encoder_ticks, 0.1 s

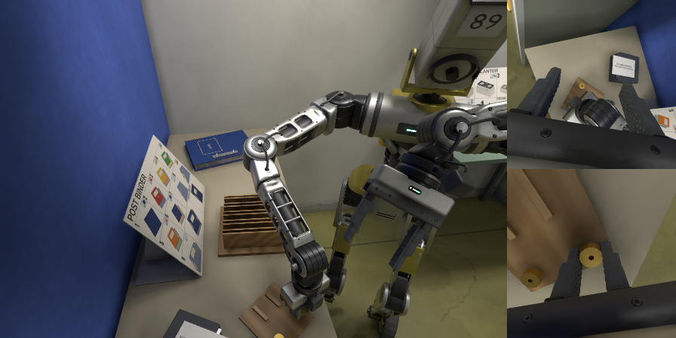R joints 81 35 -105 83 85 -69 -5, 490 -182 833, 0 0 -100, -82 58 0, 24. L joints 131 5 -113 85 98 -51 -94, 532 -84 1179, 60 -28 -75, -4 -95 32, 70. Torso joints 437. Base. Camera 863 -138 1540, -74 -34 -59, -40 92 -2
2968,2443,857,2988,3014,1260,1990,24,3533,2106,757,3016,3164,1466,981,70,437,0,0,2048

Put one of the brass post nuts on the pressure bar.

3016,2510,849,3048,3046,1243,1913,0,3533,2105,756,3016,3163,1466,982,70,438,0,0,2048
